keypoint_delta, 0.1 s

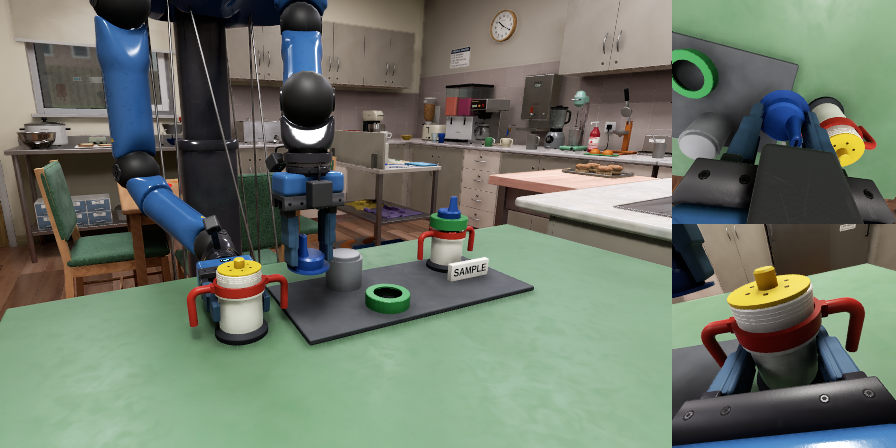R -145 280 575, 44 14 -89, -90 0 -45, 65. L -39 197 579, 0 100 -3, -87 -1 -49, 47. Camera 326, 0 25 97, 100 -1 0

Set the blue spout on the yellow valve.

R500500500493501495507501503 L478485497523502488487500518
